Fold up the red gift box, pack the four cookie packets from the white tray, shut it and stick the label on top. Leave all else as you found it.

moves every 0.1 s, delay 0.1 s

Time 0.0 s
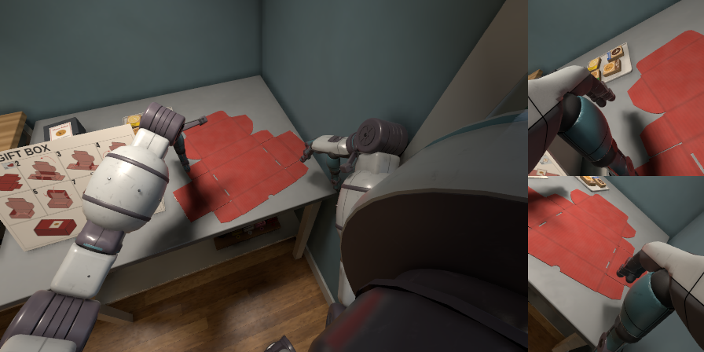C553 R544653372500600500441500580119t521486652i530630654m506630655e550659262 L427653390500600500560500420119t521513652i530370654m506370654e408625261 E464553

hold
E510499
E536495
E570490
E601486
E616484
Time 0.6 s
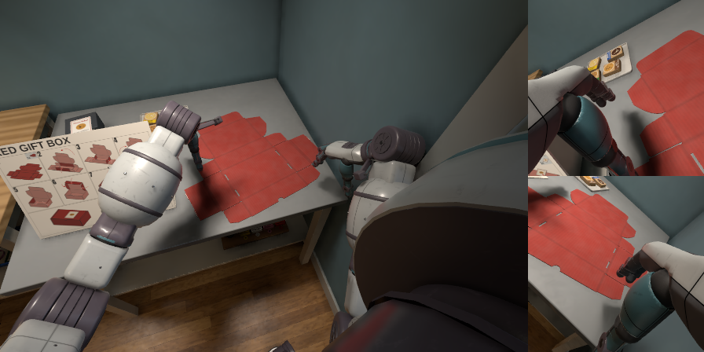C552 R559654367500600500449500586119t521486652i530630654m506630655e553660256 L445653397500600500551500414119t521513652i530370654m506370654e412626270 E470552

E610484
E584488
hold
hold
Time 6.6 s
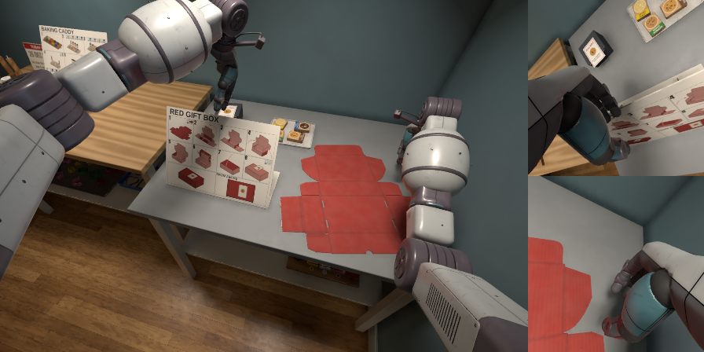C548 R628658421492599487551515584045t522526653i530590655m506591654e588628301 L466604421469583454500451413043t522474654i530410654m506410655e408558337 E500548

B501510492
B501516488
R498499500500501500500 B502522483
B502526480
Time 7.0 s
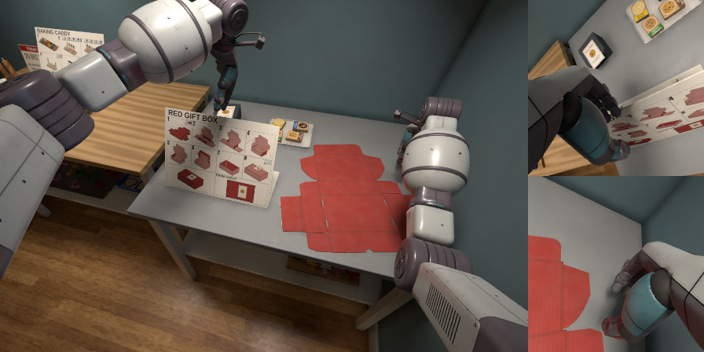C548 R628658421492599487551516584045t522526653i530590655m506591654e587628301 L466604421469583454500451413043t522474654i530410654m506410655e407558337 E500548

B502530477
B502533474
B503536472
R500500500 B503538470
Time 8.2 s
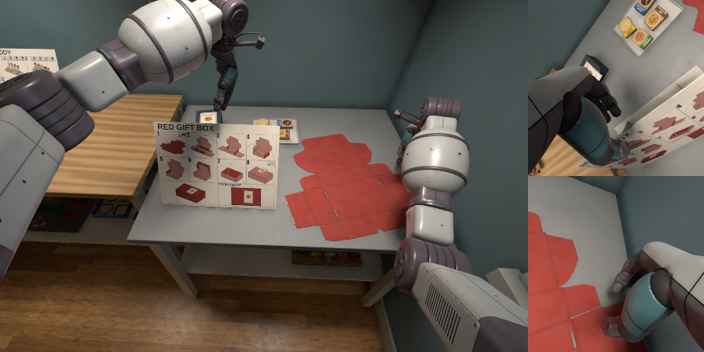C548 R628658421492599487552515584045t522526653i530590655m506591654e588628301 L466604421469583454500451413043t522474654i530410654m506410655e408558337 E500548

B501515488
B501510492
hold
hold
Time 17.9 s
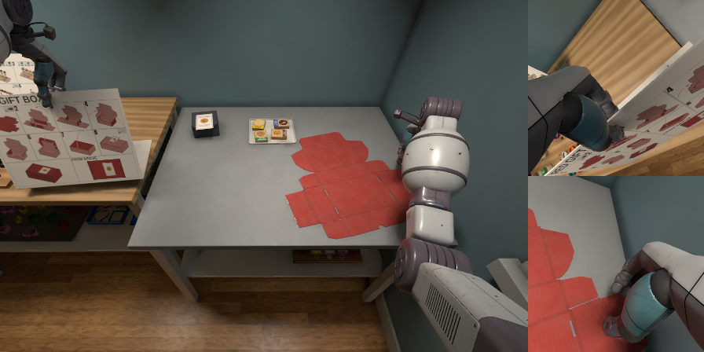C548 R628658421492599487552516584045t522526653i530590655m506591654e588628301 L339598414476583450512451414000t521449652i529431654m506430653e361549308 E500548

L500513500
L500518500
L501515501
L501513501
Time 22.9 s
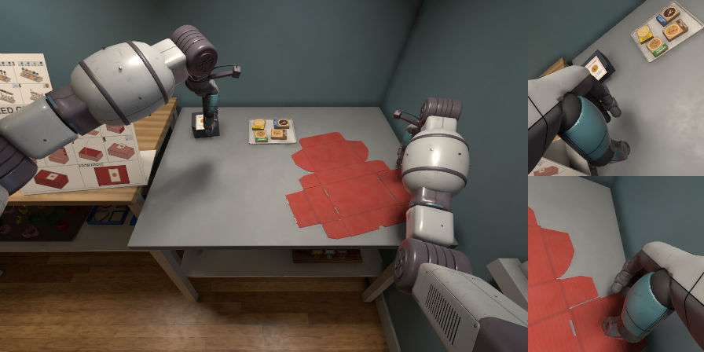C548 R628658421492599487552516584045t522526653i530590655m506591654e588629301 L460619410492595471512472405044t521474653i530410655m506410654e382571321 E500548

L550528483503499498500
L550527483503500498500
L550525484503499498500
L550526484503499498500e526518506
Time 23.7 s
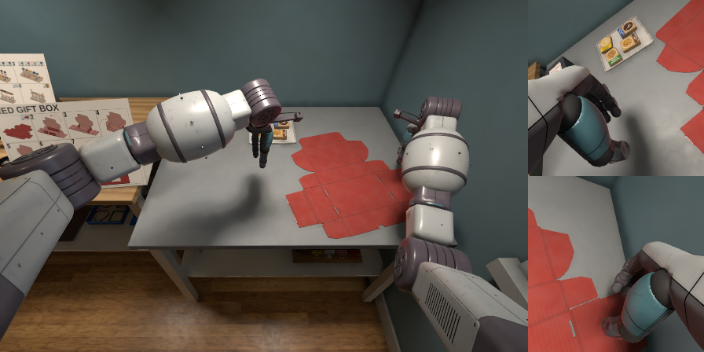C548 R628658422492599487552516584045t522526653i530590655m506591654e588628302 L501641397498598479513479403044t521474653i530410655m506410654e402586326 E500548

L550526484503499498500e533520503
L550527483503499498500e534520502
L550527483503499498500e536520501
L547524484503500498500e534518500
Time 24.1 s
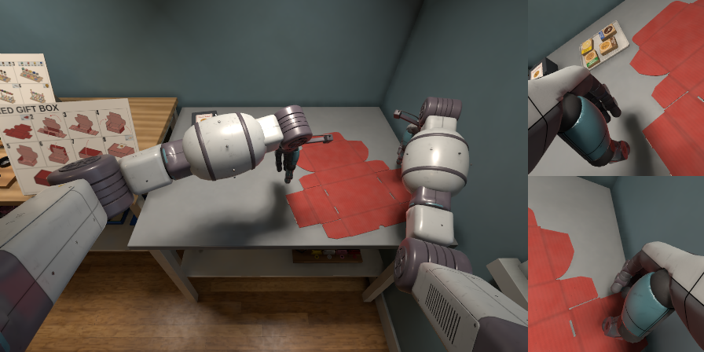C548 R628658421492599487552516584045t522526653i530590655m506591654e588628301 L521651390501598482514482403044t521474653i530410655m506410654e416594328 E500548

L530515490e522511499
L511506496501500499500
hold
hold
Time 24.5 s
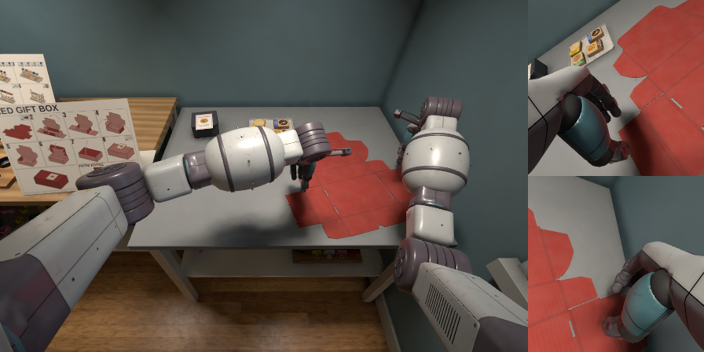C548 R628658421492599487552515584045t522526653i530590655m506591654e587628301 L532656387502599485514485402044t521474653i530410655m506410654e425599328 E500548

hold
L501500500t500501500i500498500
Lt500509502i499488502m500510496
Lt500523502i496479502m501530472
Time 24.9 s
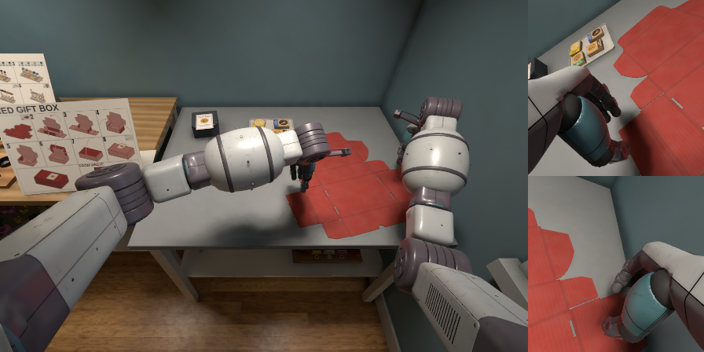C548 R628658421492599487552516584045t522526653i530590655m506591654e588628301 L532656387502599485514485402045t521475653i530409655m506410654e425599328 E500548

Lt500529500i493468498m502532454
Lt500528497i493473496m504521450
Lt500519497i496484497m502507471
Li499494498m500501486
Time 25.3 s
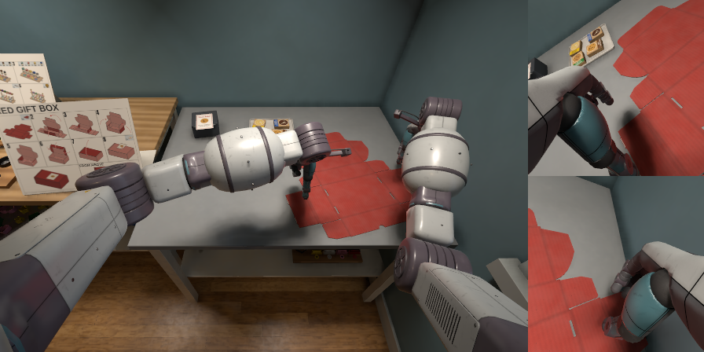C548 R628658421492599487552516584045t522526653i530590655m506591654e588628301 L532656387502599485514485402078t521508653i522373654m508445602e425599328 E500548

Lm500500494
Li500499500m500500497
hold
hold
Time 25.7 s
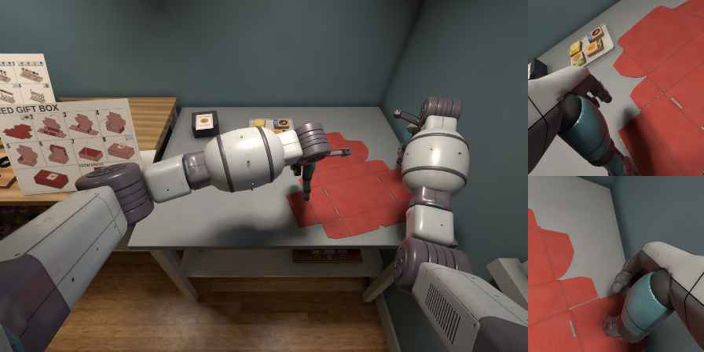C548 R628658421492599487552516584045t522526653i530590655m506591654e588628301 L532656387502599485514485402085t521514652i522370653m509446593e425599328 E500548

Rt500497501i500504501m500497499
Rt500487502i498516502m500481488
Rt500475501i495527501m501470468
Rt500472499i493528498m502470451
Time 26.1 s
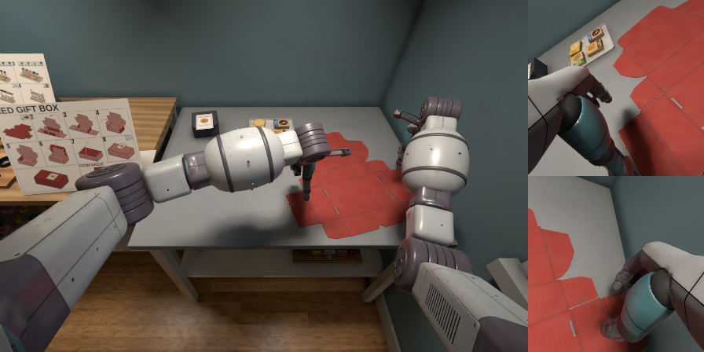C548 R628658421492599487552516584052t521517655i529601657m506577646e588628301 L532656387502599485514485402085t521514652i522370653m509446593e425599328 E500548

Rt500475497i494522496m502485455
Rt500484497i497513497m501495474
Ri499506498m501498492
Rm500499496
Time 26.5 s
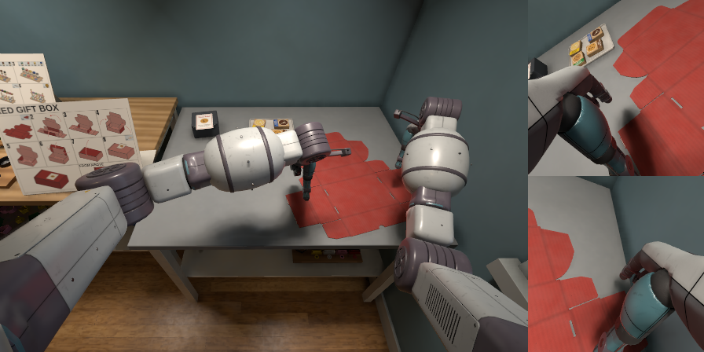C548 R628658421492599487552515584084t521488652i522630653m508555596e588628301 L532656387502599485514485402085t521514652i522370653m509446593e425599328 E500548

hold
Rm500501498
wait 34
R501502501t500508501i499496500 L500503501t500494502i500503501
R501505502t500511501i499493500 L499506502t500490502i499506502
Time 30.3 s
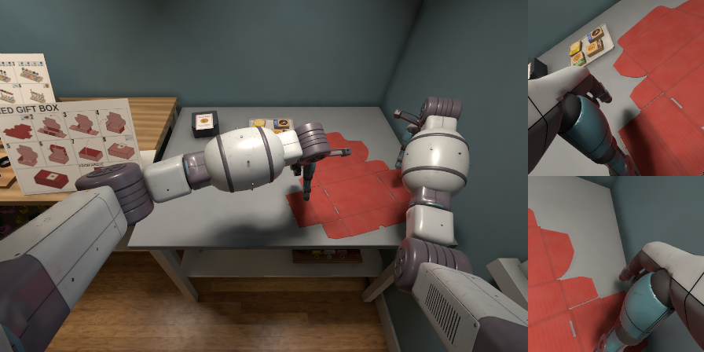C548 R628658421492599487552516584083t521487652i522625654m508554593e588628301 L532656387502599485514485402085t521514652i522370653m509446593e425599328 E500548

R501507503t500513501i499492500 L499508503t500488501i499509502
R501507503t500511500i500493499 L499507503t500490500i500510501
R502506503t500511500i500492499 L499506503t500491500i500510500
R502506502t500511500i500491500 L499507503t500491500
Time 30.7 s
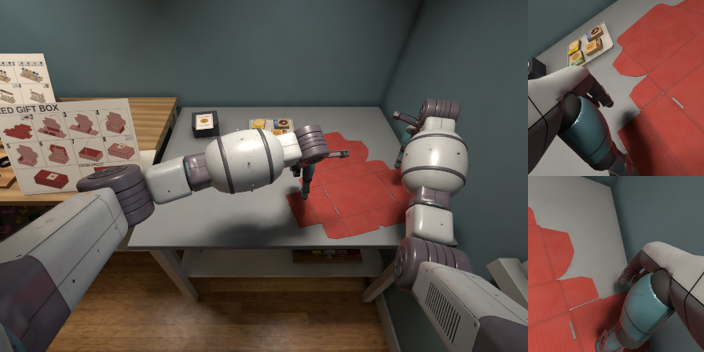C548 R628660422492599487552516584063t521501653i521614655m508554593e588628302 L531659388502599485513484402066t521500654i521382656m509446593e425600327 E500548

R502507502t500509497i500490496 L500507503t500490499i500506499
R501507502t501510490i501490490 L500507502t500491496i500508499
R501507502t502511484i502490485 L500507502t501491491i500510496
R501507502t502508485i503491485 L499507502t502491485i501510490
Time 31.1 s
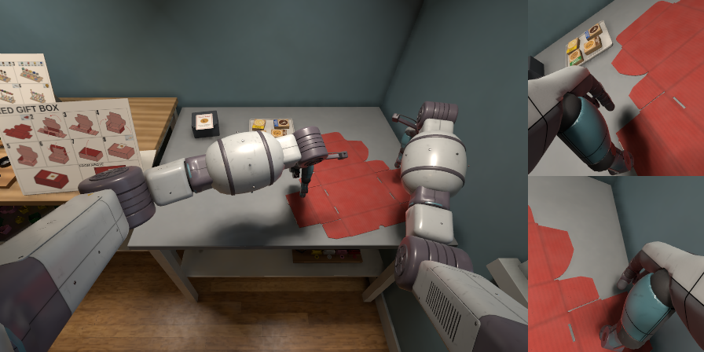C548 R629663423492599487552516584042t522515650i522600650m508554593e588628302 L531662389502599485514484402049t522488652i521392655m509446593e426601327 E500548

R502508502t501505490i501497492 L499507503t502492485i502509486
R502507503t500504495i500499498 L499507503i503509485
R502506503t500506497i499500503m500500499 L499507503t500495495i501503492
R501507503t500499499i500499498m500499500 L499507503i501503496
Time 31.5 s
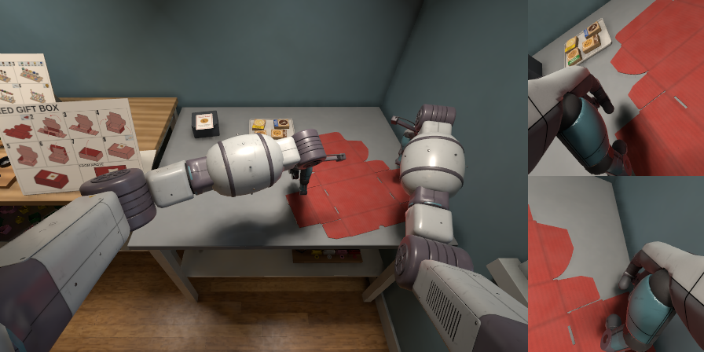C548 R630666424492599487552516584029t524524634i524593637m508554593e588627302 L531665390502599485514484402031t524478636i524406639m509446593e426602326 E500548

R501507502t500498502i500499499m500499500 L499507503t501496498i500500503m500500499
R501507502t500503502i501494498m500500498 L500507503t500502500i500501499e501499501
R502506503t501500500i500500499m500501500 L499507503t500502502i500500499
R502507503t500500499i500500499 L499506503t500496499i501506496m500500498
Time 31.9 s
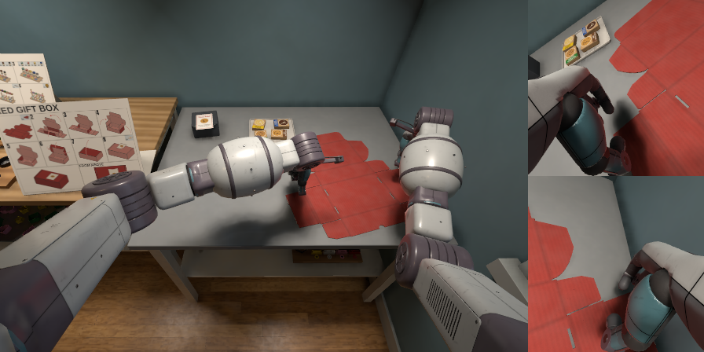C548 R630669425492599487552516584027t524525635i524591636m508554592e588627303 L531668391502599484513484402026t524474633i524408638m509446593e427603326 E500548

R502507503t500499499 L499507502t500500499i500499499m500500501
R501507502 L500507502t500498498i500502499m500500501
R501506502 L499507503t500502500i500498501
R501506502 L499507503t500501500
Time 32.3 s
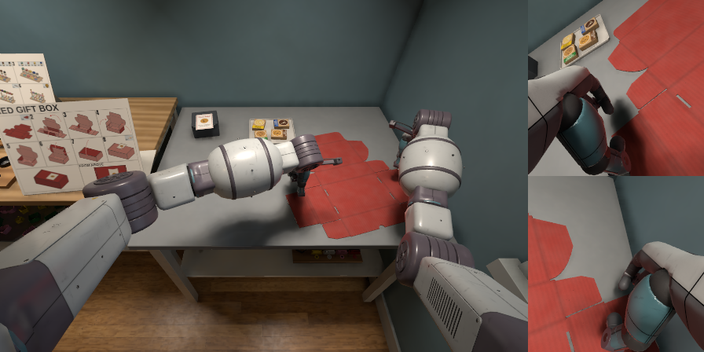C548 R631671426492599487552516584027t524526634i525591635m508555593e589626304 L530670392502599485513484402025t524474633i525410635m509446593e427603326 E500548

R502507502 L499507503
R502508503 L499508502
R501513502 L499513501
R500518501 L500518500
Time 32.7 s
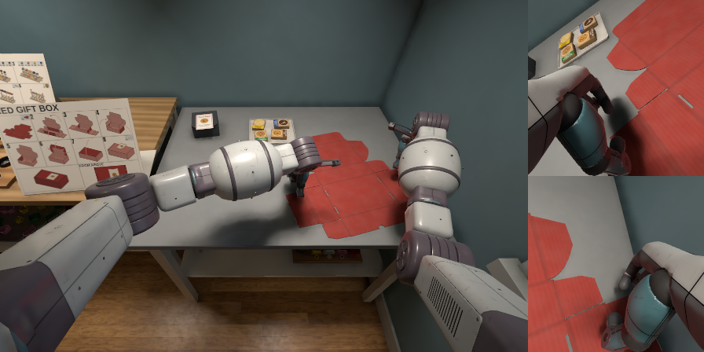C548 R632674427492599487552516584026t524526634i525591635m508555593e589625304 L530673394502599485513484402026t524474633i525409635m509446593e428604325 E500548

R499520499 L500519500
R500517499 L500517500
R500513500 L500514500e503502498
R499513498 L501513498e502502499
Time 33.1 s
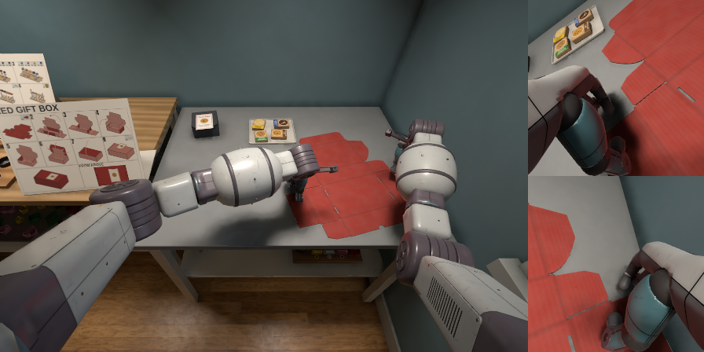C548 R632681427492599487552516584026t524526634i525591635m508555593e588626304 L530680394502599484514484402026t524474633i525409635m509446593e429607323 E500548

R495509492 L502509493
R492507484500501500500 L502506487
R490501477500504500500 L496501489500504500500
R490499471500507500500 L488499495500507500500
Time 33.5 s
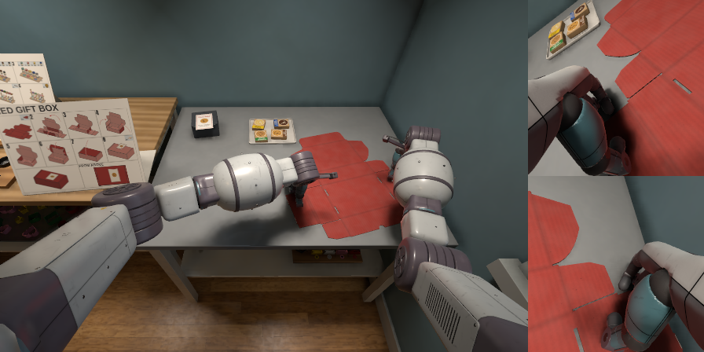C548 R630685424492599487552516584026t524526634i525591635m508555593e587629300 L530684391502599484514484402026t524474633i525409635m509446593e429609322 E500548

R489500468500509500500 L482500500500509500500
R489502468499509500500 L482500501500509500500
R490501469499509500500e491519474 L483500502500509500500
R490501469499509500500e501516471 L484500502500509500500
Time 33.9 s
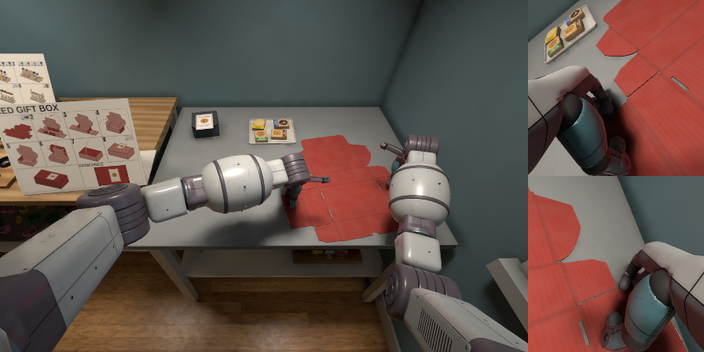C548 R626685412490599489561515578027t524526634i525591635m508555593e582639289 L525684390500599485503485401026t524474633i525409635m509446593e422608322 E500548

R488501468499509500500e500516471 L485500502500509500500
R487501469499509500500e496515474 L484499501500508500500
R478501479499506501500e499511479 L477501498499505500500
R469502489e501507485 L468500497
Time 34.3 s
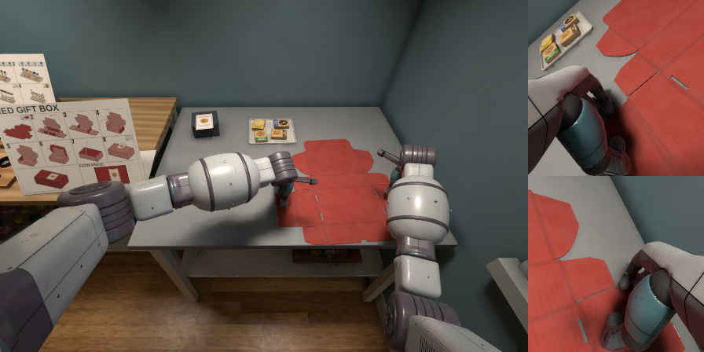C548 R621685400489599491571514569027t524526634i525591635m508555593e581646277 L518684391498599485490485402026t524474633i525409635m509446593e414605321 E500548

R464502495e499505490 L463499497500501499500
R462502495e502503491 L463500497e467493490
R462502495e499504492 L464501496e469492490
R463501495499500500500e493504494 L464500496
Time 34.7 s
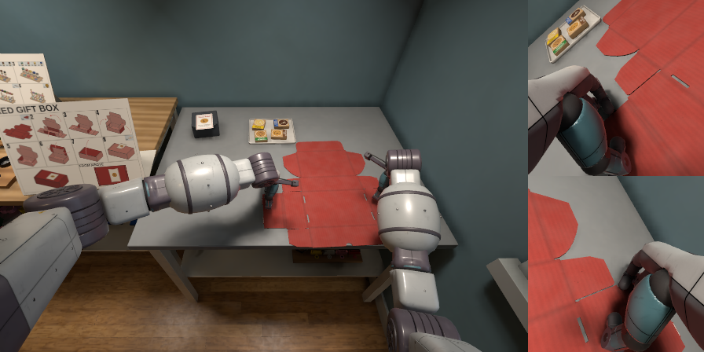C548 R608685396489599491572515567027t524526634i525591635m508555593e581649271 L505684389498599485488485402026t524474633i525409635m509446593e402603317 E500548

R463502496e498502495 L464500496
R463502495e500502495 L463500496
R463502495499500501500e494503496 L464500496
R463502495i500499501e496502498 L464501495
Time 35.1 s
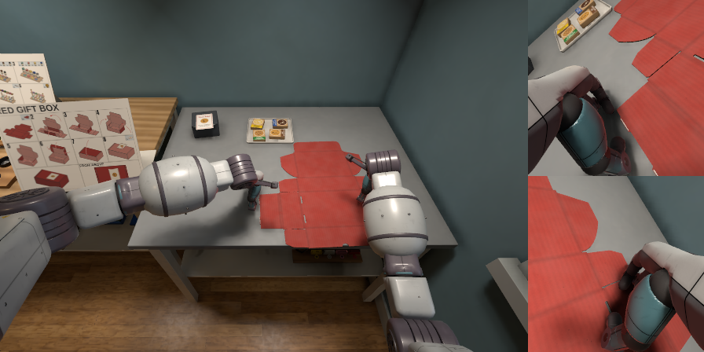C548 R594685394489599491573514567026t524526634i525591635m508555593e581650268 L490684388498599485488485402026t524474633i525409635m509446593e390600312 E500548

R463502496e501500499 L464499496
R464502495i500500501e497501499 L464499496499501500500
R463502495499500501500e493502500 L464500496
R462502495e500500501 L464500496
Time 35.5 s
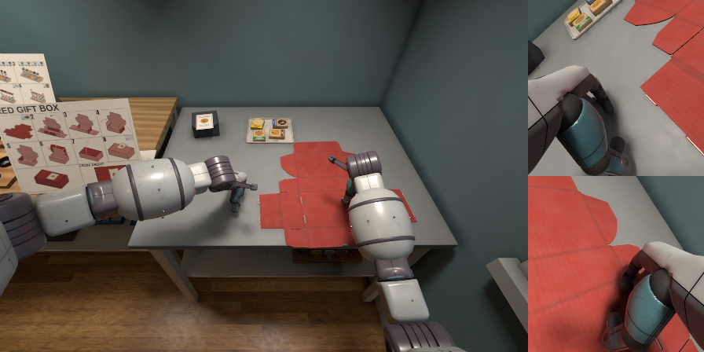C548 R579685391489599491573515567026t524526634i525590635m508555593e579651267 L475684385498599485487485402026t524474633i525409635m509446593e379597306 E500548

R462503495499500500500e498500502 L464500496500500500500
R463503495e492501502 L464500497
R462502495e496499504 L464500496
R465502496499500501500i500501501e500498506 L466500496
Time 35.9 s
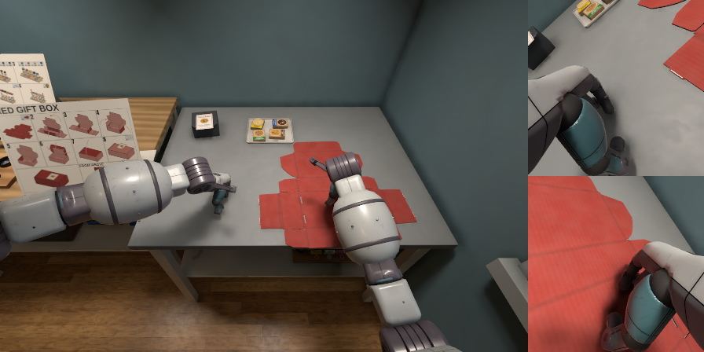C548 R564685389489599491573514567026t524526634i525590635m508555593e577652267 L461684384498599485487485402026t524474633i525409635m509446593e369593299 E500548

R478503498e500498505 L478500498
R490503499 L491500500
L500500501
hold
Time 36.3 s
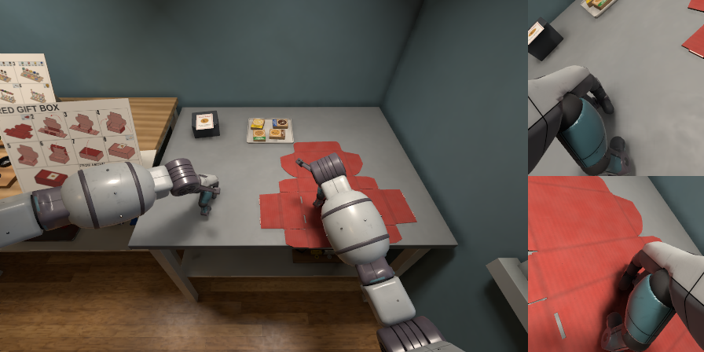C548 R555685388489599491573514566027t524526634i525591635m508555593e578651268 L451684382498599485487485402026t524474633i525409635m509446593e364590295 E500548

hold
hold
R503490501 L503487501
R510478503 L509476502
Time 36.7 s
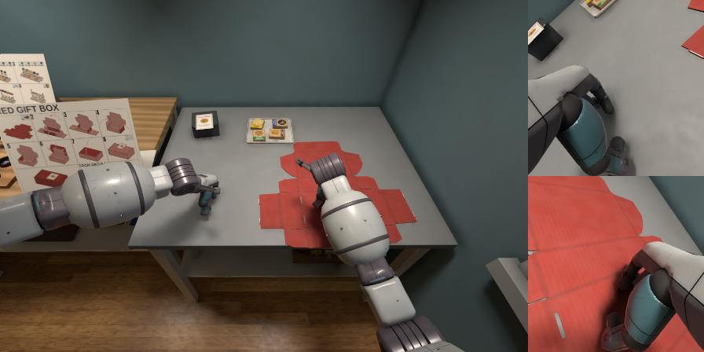C548 R555685388488599491573515566027t524526634i525591635m508555593e577651268 L451685382498599485487484402026t524474633i525409635m509446593e363590295 E500548

R526477508499501500500 L524476506
R541488510 L538489506
R550499510499502500500 L548500507499499500500e531512525
R552499512 L550500509500498500500e534512526
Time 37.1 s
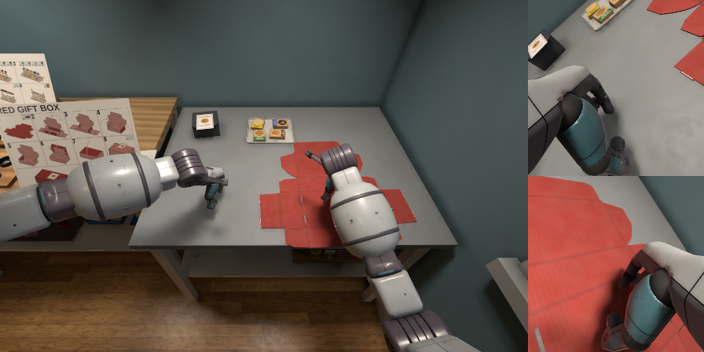C548 R564678390489599489574515566027t524526634i525591636m508555593e582649271 L460677384498599485487485402026t524474633i525409635m509446593e367590299 E500548

R552499512 L550499509e536511526
R551499511500501500500 L549501507500499501500e537512524
R551499511501502500500 L549500508e538512523
R550499512501502500500 L549500509500499500500e539511521
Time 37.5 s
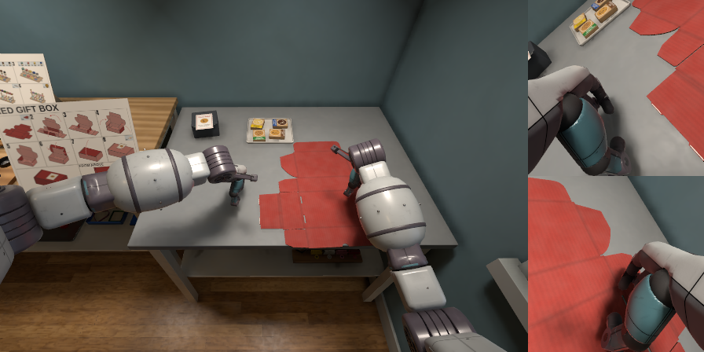C548 R585678395488599489575516564027t524526634i525591636m508555593e591646272 L480677387498599484489484402026t524474633i525409635m509446593e381595309 E500548

R551500511500502500500 L548502508500498500500e540510519
R549501511 L546503508e539509517
R536510508501501500500 L535510506e532509511
R522521504501501500500 L520520502e521511504
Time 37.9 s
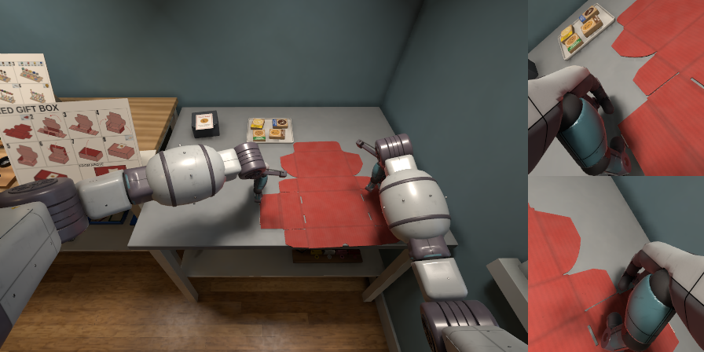C548 R605677400488599489576516563027t524526634i525591636m508555593e599641276 L499677391499599484491484402026t524474633i525409635m509446593e397599317 E500548

R508520501 L507520500
R501513500 L501514499
R498508499 L499509499
R498507498 L500507498
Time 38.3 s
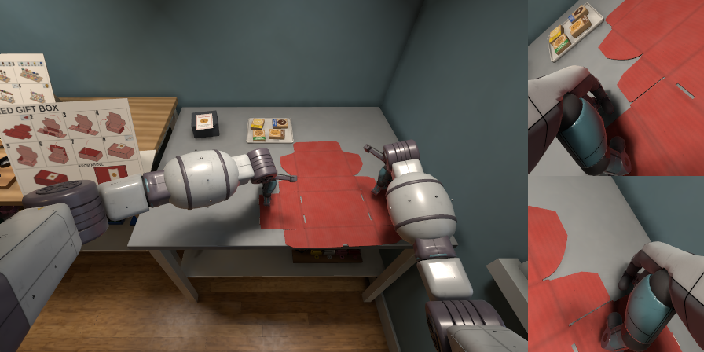C548 R611684401487599490577516562027t524526634i525591636m508555593e600640275 L505684392498599484491484402026t524474633i525409635m509446593e403602318 E500548

hold
Ri500499500
R500503500
hold
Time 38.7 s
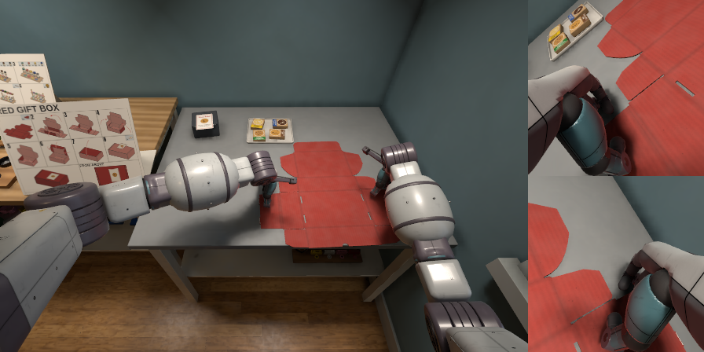C548 R611686401488599491577515562027t524526634i525591635m508555593e599641275 L505685392498599485491485402026t524474633i525410635m509446593e404603318 E500548

hold
R496504500 L500503499
R493506500 L500503498
R490506496i500501500 L500503494i499499501
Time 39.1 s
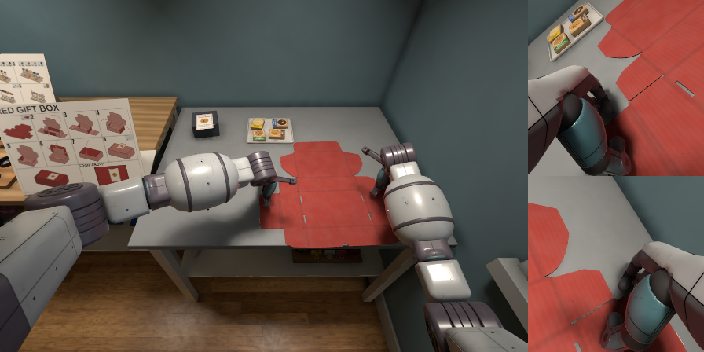C548 R610686401488599491577515562026t524526634i525590635m508555593e599641275 L505685392499599485491485402026t524474633i525410635m509446593e403603318 E500548

R488505492 L498503490
R479505490e495506492 L487503489
R469505490e490507494 L474503491
R464505492498501501500i499500502e486508496 L465503494
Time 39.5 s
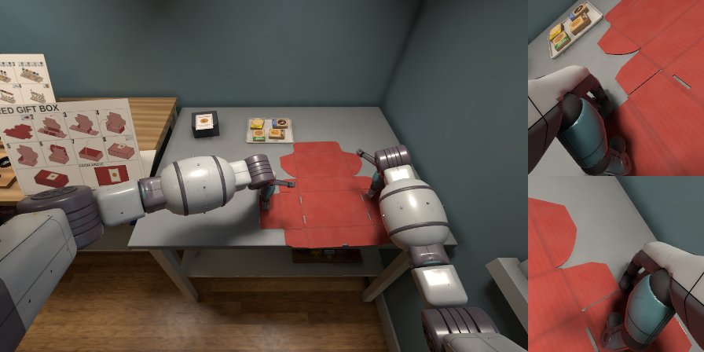C548 R604686398488599492577514562027t524526634i525592634m508555593e598643273 L502685389499599485491485402026t524474633i525410635m509446593e401604317 E500548

R462505493 L463503496499501500500
R463505494 L464503498e472491489
R464505494498500501500i499499503 L465502498
R464505494 L465502497499501501500i499498502
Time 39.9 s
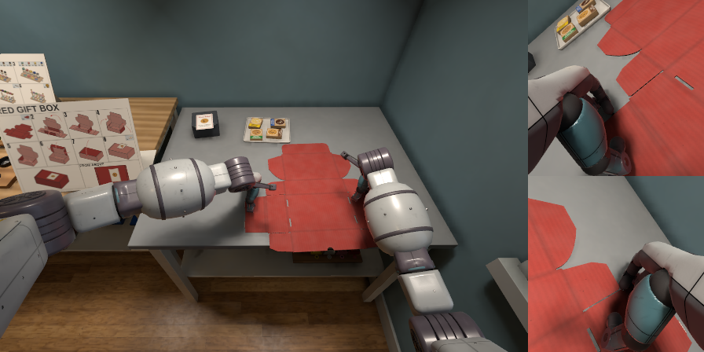C548 R591686395488599492578514561027t524526634i525591634m508555593e593646271 L489685387499599486489486402026t524474633i525410634m509446593e390601312 E500548

R464506494498501501500 L465503496
R464506493 L464503497
R463506493 L464503497499500500500e476490487
R463507493498500501500 L464503497i499497502
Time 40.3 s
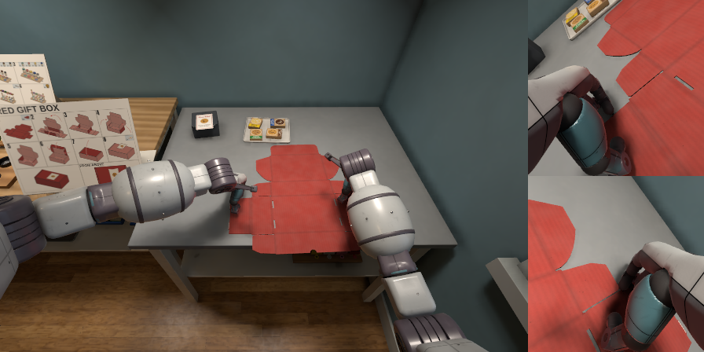C548 R577686393488599492579514560026t524526634i525591635m508555593e585649270 L475685385498599486488486402026t524474633i525410635m509446593e380598306 E500548

R464507494 L464503497499501500500
R464507494498500501500 L464503497
R464507493498500501500e486503500 L464503497
R463506493e497500503 L465503497
